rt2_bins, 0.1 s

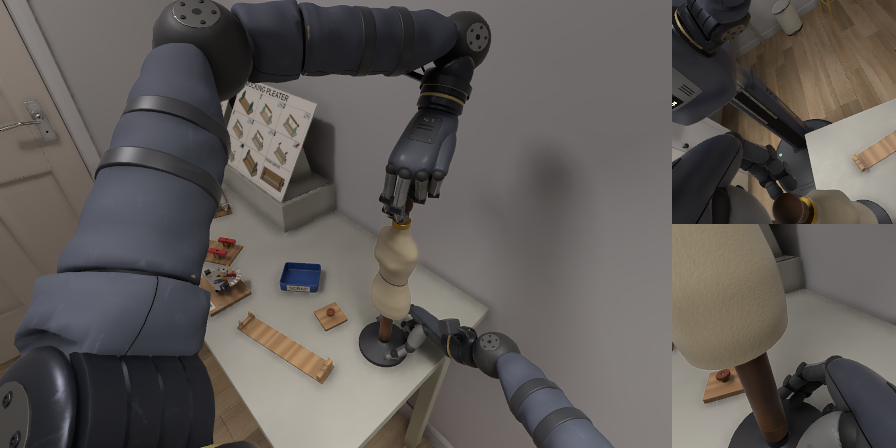R 481 279 827, -51 56 -66, 69 72 8, 66, tips 15 6 124, 24 87 125, 6 87 125, -10 40 66, -21 39 59. L 475 282 1163, 10 3 -99, 97 23 11, 28, tips 14 -25 124, 24 -68 125, 5 -68 125, -10 -43 56, -22 -42 51. Base. Head 45 37. Camera 110 60 1438, 57 57 -60, 71 -71 0

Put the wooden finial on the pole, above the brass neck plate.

0 128 128 128 128 128 128 120 128 128 128 128 128 128 128 128 128 128 128 128 128 128 128 128 127 128 132 120 168 180 128 128 128 128 128 128 128 128 128 128 128 128 128 128 128 128 128 128 128 128
